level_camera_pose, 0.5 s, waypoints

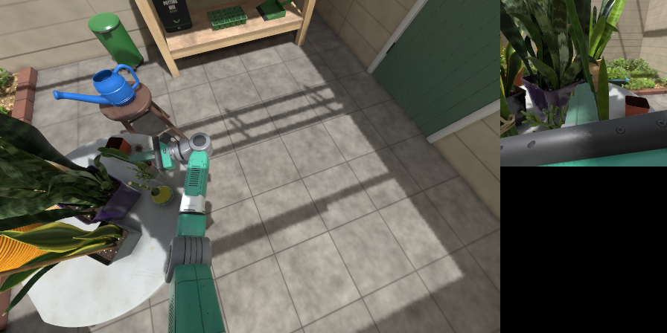R -386 507 224, -97 -7 -25, -23 -21 95, 0. Camera 1222, 0 93 36, 100 0 0
R404627306403493475477479595000

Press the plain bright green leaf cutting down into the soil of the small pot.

R413624308
